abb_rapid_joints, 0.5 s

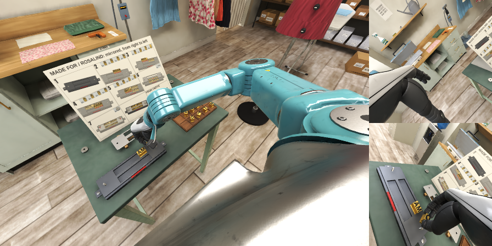R joints 73 44 -85 126 45 -72 56, 412 -105 66, -10 -5 -99, 87 48 -11, 14, tips 15 32 124, 23 61 125, 6 61 125. L joints 104 56 -51 94 75 -105 30, 504 352 420, 0 0 -100, -100 0 0, 96, tips 15 12 123, 21 -106 124, 4 -106 125. Torso joints 331. Base. Head -38 52. Camera 119 -46 520, 49 -38 -79, -61 -79 0
T_ROB_R: MoveAbsJ [72.9,43.8,-84.9,125.9,44.7,-72.5,56.4], vmax, fine, tool0;
T_ROB_R: g_MoveTo 13.8;
T_ROB_R: Set_thumb [15.1,32.1,124.0];
T_ROB_R: Set_index [23.5,60.6,125.3];
T_ROB_R: Set_middle [6.1,61.2,125.0];
T_ROB_L: MoveAbsJ [104.1,56.3,-50.7,93.9,74.8,-105.0,30.1], vmax, fine, tool0;
T_ROB_L: g_MoveTo 96.0;
T_ROB_L: Set_thumb [15.2,12.0,123.1];
T_ROB_L: Set_index [21.2,-105.7,124.2];
T_ROB_L: Set_middle [4.1,-106.2,125.3];
Set_torso [330.8];
Set_base [0.0,0.0,0.0];
Set_head [-37.8,51.9];

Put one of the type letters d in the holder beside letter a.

T_ROB_R: MoveAbsJ [70.7,24.6,-83.3,118.8,38.5,-94.1,82.6], vmax, fine, tool0;
T_ROB_R: g_MoveTo 0.3;
T_ROB_R: Set_thumb [16.3,41.0,121.7];
T_ROB_R: Set_index [22.6,55.4,123.8];
T_ROB_R: Set_middle [5.7,57.3,122.9];
T_ROB_L: MoveAbsJ [104.1,56.4,-50.7,93.9,74.9,-105.0,30.2], vmax, fine, tool0;
Set_base [-0.1,-0.1,0.0];
Set_head [-37.7,51.9];
